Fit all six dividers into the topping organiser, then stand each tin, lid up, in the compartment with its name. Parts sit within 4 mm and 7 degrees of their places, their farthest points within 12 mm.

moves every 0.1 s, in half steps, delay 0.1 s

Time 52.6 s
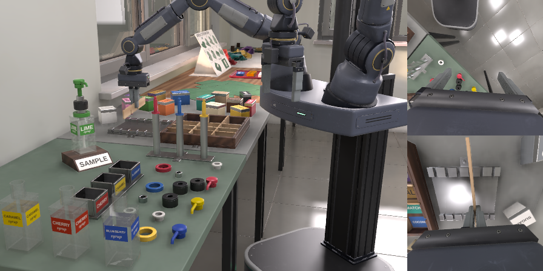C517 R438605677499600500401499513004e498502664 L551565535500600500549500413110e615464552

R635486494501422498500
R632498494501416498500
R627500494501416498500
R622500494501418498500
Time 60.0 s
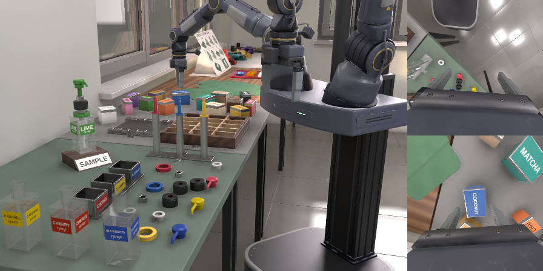C517 R472606781500600500525500403071e519509731 L551565535500600500549500413110e615465552

hold
hold
R501524498
R502548497
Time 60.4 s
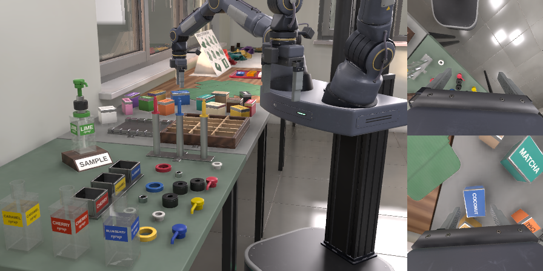C517 R472605780500600500525500403071e520508731 L551565535500600500549500413110e615465552

R502558497
R503544500
R503522500
hold
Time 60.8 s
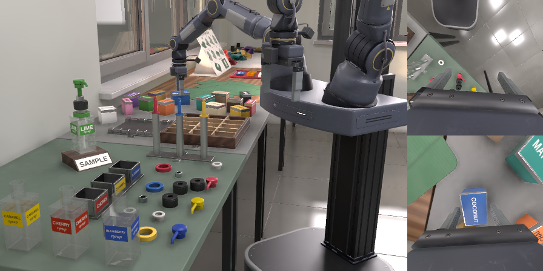C517 R472615780500600500525500403071e518514732 L551565536500600500549500413110e615465552

R501498498
R501498498500500500481
hold
R503498500
hold
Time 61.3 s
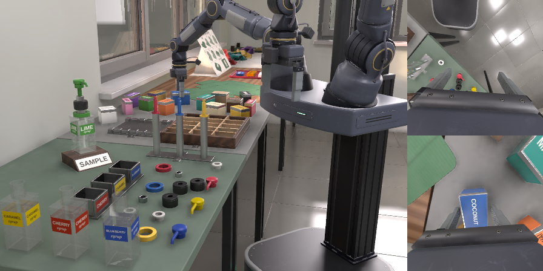C517 R472617780500600500525500403071e518515732 L551565535500600500549500413110e615465552

hold
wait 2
R501498498
hold
R501498498500500500494
